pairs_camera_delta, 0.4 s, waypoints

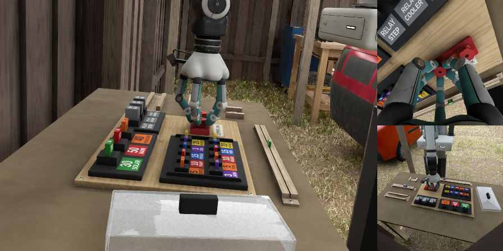R 28 -19 1012, -8 96 27, 99 9 -4, 27, tips 0 -20 147, 20 -7 146, 13 17 147, -13 19 147, -21 -7 147. Base. Camera 1153, 8 -96 -26

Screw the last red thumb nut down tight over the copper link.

position x=-1 y=+0 z=+0 rotation rx=-4.1 ry=+45.5 rz=+12.7 grip=-16 thumb thumb_x=+0 thumb_y=+9 thumb_z=-3 index index_x=-10 index_y=+3 index_z=-4 middle middle_x=-8 middle_y=-10 middle_z=-5 ring ring_x=+7 ring_y=-9 ring_z=-5 little little_x=+11 little_y=+4 little_z=-5 | base forward=+0 left=+0 turn_left=+0.0
